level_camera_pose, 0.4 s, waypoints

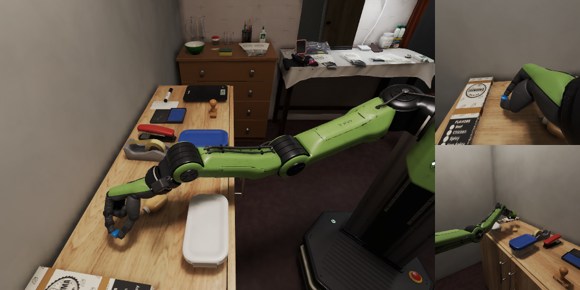R -239 453 260, -32 79 -53, -92 -12 37, 5, tips 16 31 124, 16 57 125, 7 44 68, -10 41 61. Camera 1327, -2 64 77, 100 3 0
R440613315468579447408488537005t500500500i500500500m500500500r500500500

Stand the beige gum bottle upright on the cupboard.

R443606333469593480405470508000t501504499i500497499
